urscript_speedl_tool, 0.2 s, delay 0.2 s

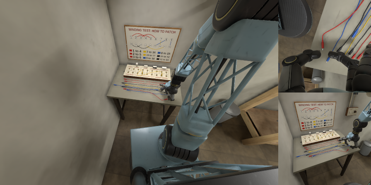R 266 718 486, -1 100 8, -20 -8 98, 20, tips 0 -23 157, 30 125 157, 0 20 160, -30 125 157. Base. Camera 787, 0 81 59, 100 0 0

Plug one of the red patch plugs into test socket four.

speedl(in_tool([0.000, 0.000, 0.000, 0.00, 0.00, 0.00]), a=5)
rq_move(221)
set_thumb([0.000, 0.000, 0.000])
set_index([0.000, 0.000, 0.000])
set_middle([0.000, 0.000, 0.000])
set_ring([0.000, 0.000, 0.000])
set_base([0.000, 0.000, 0.00])
